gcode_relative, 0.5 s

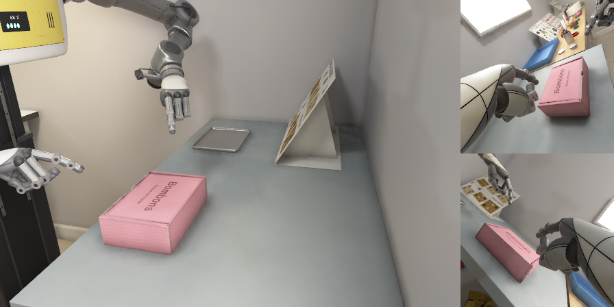R 279 -202 109, 55 27 -79, 71 35 62, 0, tips 27 85 102, 31 119 131, 6 43 70, -11 41 64. L 409 101 151, 16 -26 -95, -51 81 -31, 0, tips 27 -85 102, 31 -118 131, 6 -43 70, -10 -41 63. Base. Camera 773 -688 431, -25 89 -38, 97 26 -2

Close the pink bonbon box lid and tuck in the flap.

M2
